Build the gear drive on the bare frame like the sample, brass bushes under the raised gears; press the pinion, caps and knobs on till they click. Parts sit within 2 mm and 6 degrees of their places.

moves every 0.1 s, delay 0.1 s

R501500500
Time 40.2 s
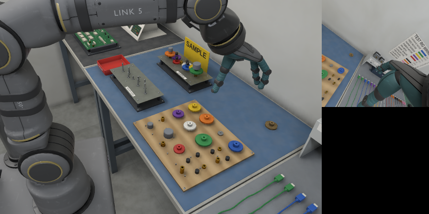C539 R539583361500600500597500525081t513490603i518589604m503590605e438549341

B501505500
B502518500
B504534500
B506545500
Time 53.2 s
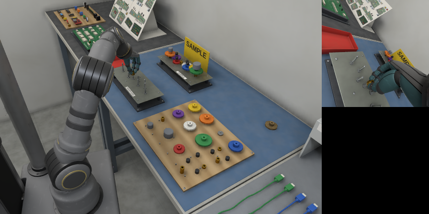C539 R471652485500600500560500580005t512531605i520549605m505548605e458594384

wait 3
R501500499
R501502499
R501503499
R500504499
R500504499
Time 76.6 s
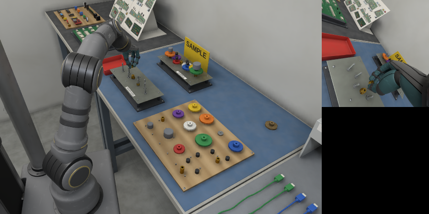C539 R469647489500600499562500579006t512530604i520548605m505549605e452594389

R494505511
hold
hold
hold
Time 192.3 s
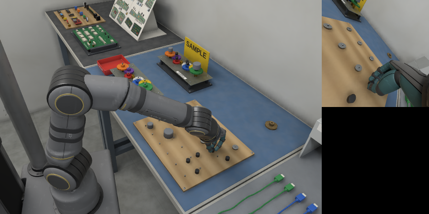C539 R542665391500600500578500562006t513529604i520547606m505548605e452588361

R486483520m500497499
R478483532500498500500
R469481543500497500500
R463481550500496500500
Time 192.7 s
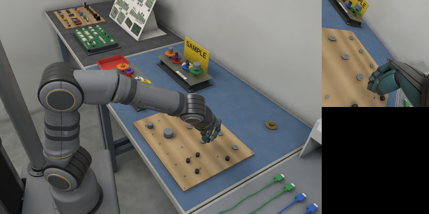C539 R537659398500600500578500563006t513529605i520546605m505548605e447587363

R460481554500496500500
R459481556500496500500e472500510
R459481556500496500500
R459481555500496500500
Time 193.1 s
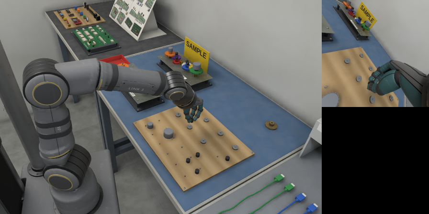C539 R524653416500600500575500566006t513529605i520546605m505548605e438586366

R459481555500496501500
R459481556500496500500
R459481555500496501500
R459481556501496500500
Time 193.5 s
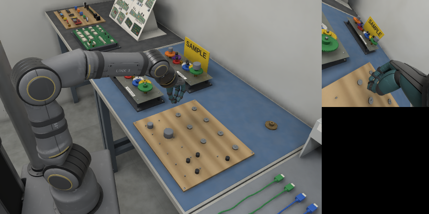C539 R511646434500600499572500570006t513529605i520546605m505548605e431587369

R460482555501496500500
R460485555501496500500e512500506
R460492555500496501500
R460498554500496501500e553501498
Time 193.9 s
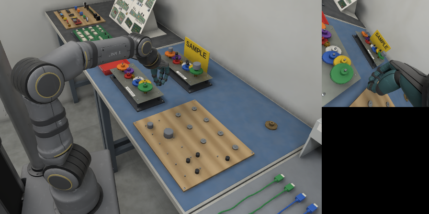C539 R498641452500600499569500573006t513529605i520546605m505548605e432587370

R461506554501497500500e568506502
R462514554502497500500
R465522552502497500500
R469525545501497500500
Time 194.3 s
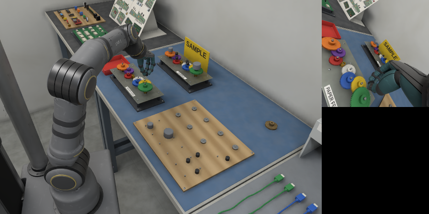C539 R485643469499600499566501575006t513529605i520546605m505548605e450588371

R476522533
R484516520
R492509510501499499500
hold
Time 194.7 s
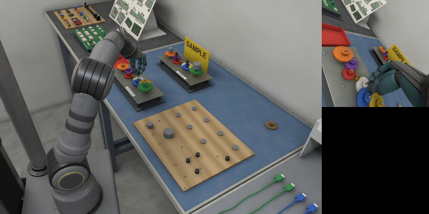C539 R477650480500600499564501577006t513529605i520546605m505548605e459593380

hold
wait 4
R501499498
hold
hold
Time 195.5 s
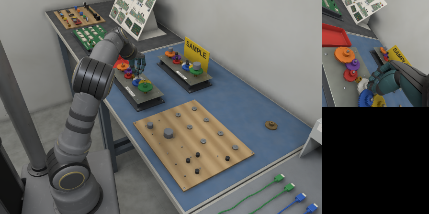C539 R477651481500600500564500577006t513529605i520546605m505548605e459593381

R501499499
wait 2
R501500499
R501501500
R502503500
R501505500
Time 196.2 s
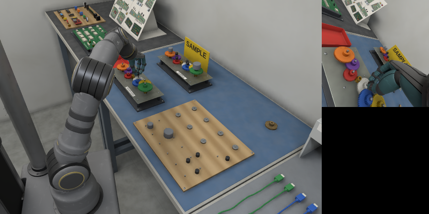C539 R477651481500600500564500577006t513529605i520546605m505548605e459593381

R501506499
R501506499
R501504499
hold
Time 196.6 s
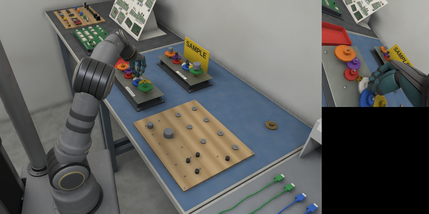C539 R477653481500600500564500577006t513529605i520546605m505548605e460593381

R501501499
hold
hold
hold
Rt501506498i499497499
